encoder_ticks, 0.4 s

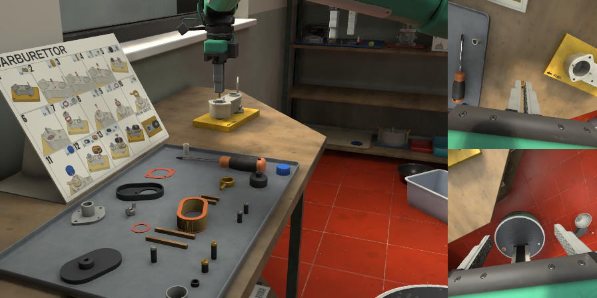R joints 102 37 -85 115 -76 97 -101, 487 -117 259, 0 0 -100, 0 -100 0, 110. L joints 107 40 -115 90 103 -76 68, 645 247 141, -1 0 -100, 37 -93 -1, 6. Torso joints 570. Base. Camera -62 1171 404, 56 -75 -34, -80 -60 1
3205,2467,1083,3354,1178,3152,902,110,3267,2498,735,3074,3225,1178,2821,6,570,0,0,2048

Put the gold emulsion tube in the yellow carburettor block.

3205,2467,1083,3354,1179,3152,902,110,3225,2341,769,2904,3255,1167,2731,0,570,0,0,2048
